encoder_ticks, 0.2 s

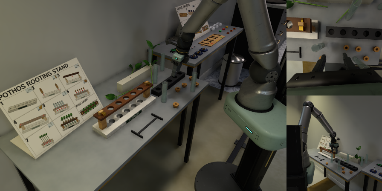R joints 12 22 -48 130 37 30 139, 283 -332 949, 12 -13 -98, -74 -68 0, 52. Torso joints 538. Camera 762 638 1523, -24 -79 -57, -96 29 0
2182,2296,1500,3530,2474,2385,3630,52,538

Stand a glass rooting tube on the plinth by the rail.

2256,2293,1489,3539,2442,2426,3539,52,538
